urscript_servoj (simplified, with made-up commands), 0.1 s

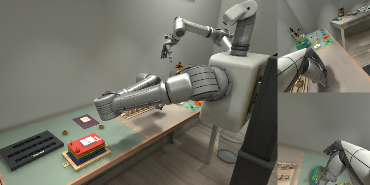R joints 86 77 -60 107 -109 94 -105, 602 -305 317, 0 0 -100, 87 -49 0, 104, tips 9 -10 133, 25 112 135, 7 113 135, -11 113 131. L joints 57 35 -65 121 77 -61 7, 447 -68 54, -24 -2 -97, -6 100 -1, 2, tips 17 -37 123, 19 -64 124, 7 -47 74, -11 -44 66. Torso joints 677. Base. Camera -161 834 569, 62 -70 -36, -73 -68 5
right: servoj([1.4996, 1.3482, -1.0444, 1.8670, -1.9032, 1.6490, -1.8307])
right: rq_move(0)
right: set_thumb([0.009, -0.010, 0.133])
right: set_index([0.025, 0.112, 0.135])
right: set_middle([0.007, 0.113, 0.135])
right: set_ring([-0.011, 0.113, 0.131])
left: servoj([1.0024, 0.6066, -1.1318, 2.1032, 1.3455, -1.0570, 0.1224])
left: rq_move(250)
left: set_thumb([0.017, -0.037, 0.123])
left: set_index([0.019, -0.064, 0.124])
left: set_middle([0.007, -0.047, 0.074])
left: set_ring([-0.011, -0.044, 0.066])
set_torso([0.677])
set_base([0.000, 0.000, 0.0000])

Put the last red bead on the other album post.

right: servoj([1.4990, 1.3491, -1.0446, 1.8671, -1.9037, 1.6486, -1.8313])
left: servoj([0.9582, 0.7433, -1.0894, 2.1789, 1.3955, -1.0526, 0.0993])
left: rq_move(255)
left: set_thumb([0.017, -0.042, 0.121])
left: set_index([0.020, -0.060, 0.122])
set_base([0.000, 0.000, 0.0002])
